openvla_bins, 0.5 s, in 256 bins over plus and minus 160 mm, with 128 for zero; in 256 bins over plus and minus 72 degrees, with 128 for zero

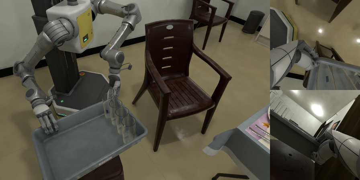R -389 193 839, 40 92 0, 43 -18 -89, 1, tips 16 35 133, 27 53 133, 5 53 132, -11 53 131. L -120 50 986, -15 94 -32, 2 -32 -95, 4, tips 17 -40 135, 28 -59 136, 7 -61 137, -11 -53 131. Camera 1337, 7 -74 -67

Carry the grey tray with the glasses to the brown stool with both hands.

97 129 132 127 133 132 0 127 128 129 127 127 128 128 127 127 128 127 127 107 139 123 122 132 132 0 128 128 128 128 129 127 127 129 128 128 127 129
